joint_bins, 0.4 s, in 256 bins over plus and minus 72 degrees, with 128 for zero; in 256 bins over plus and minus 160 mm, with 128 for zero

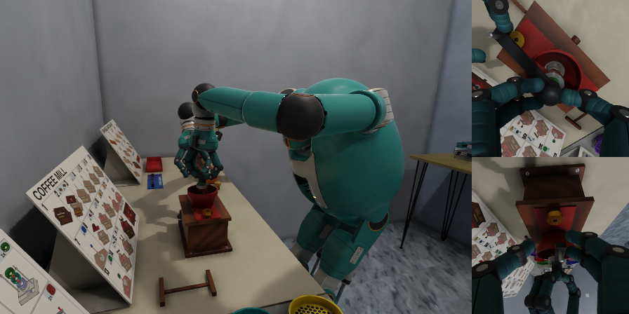R joints 82 48 -50 96 95 -68 -121, 515 2 176, 1 61 -79, -100 0 0, 38, tips 0 -28 145, 12 27 146, -12 27 147. L joints 98 53 -64 100 -91 92 -162, 507 101 188, 4 -6 -100, -64 77 -7, 16, tips 0 18 129, 12 -15 131, -12 -14 131. Torso joints 428. Base. Camera 632 866 442, -28 -93 -24, -96 28 2

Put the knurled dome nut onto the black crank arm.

128 128 128 128 128 128 128 77 128 128 128 128 128 128 128 128 128 128 128 128 129 128 128 131 36 128 145 138 128 112 136 128 112 137 128 128 128 128
